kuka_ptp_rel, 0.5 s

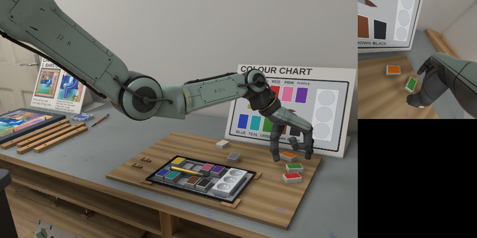R joints 47 37 53 -25 -61 36, 528 -572 884, -7 -2 -100, 21 -98 1, 48, tips 20 10 149, 20 102 150, 8 53 90, -13 49 79. Torso joints 738. Camera -428 -471 1348, 91 23 -33, 21 -97 -8

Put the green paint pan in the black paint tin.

PTP_REL {A1 -0.05, A2 2.25, A3 -5.10, A4 -2.00, A5 1.71, A6 2.82}
GRIP(48.0)
